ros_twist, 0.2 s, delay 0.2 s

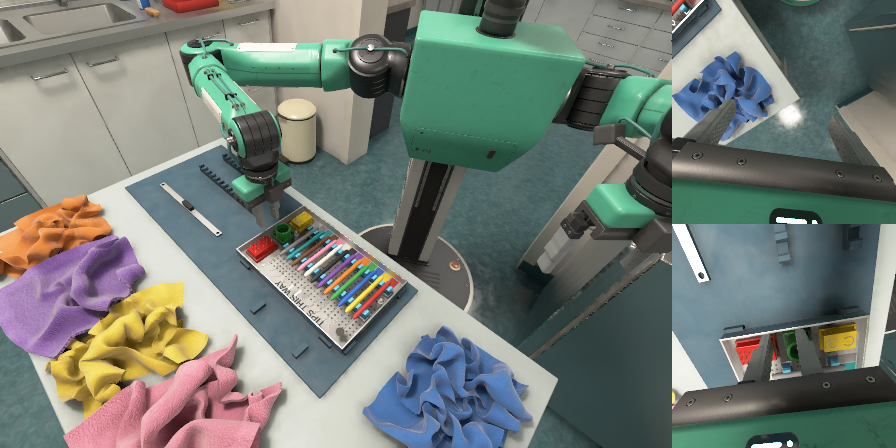R 411 -401 64, 0 0 -100, -86 50 0, 28. L 540 128 251, 0 0 -100, -25 97 1, 110. Base. Camera 883 -165 598, -67 -12 -73, -22 97 5

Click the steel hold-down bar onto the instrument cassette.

right_twist: {linear: {x: -0.012, y: -0.224, z: -0.001}, angular: {x: -0.01, y: -0.02, z: 0.04}}
right_gripper: {position: 0.028}
left_twist: {linear: {x: 0.000, y: 0.000, z: 0.000}, angular: {x: 0.00, y: 0.00, z: 0.00}}
left_gripper: {position: 0.110}
cmd_vel: {linear: {x: 0.000, y: 0.000}, angular: {z: 0.00}}
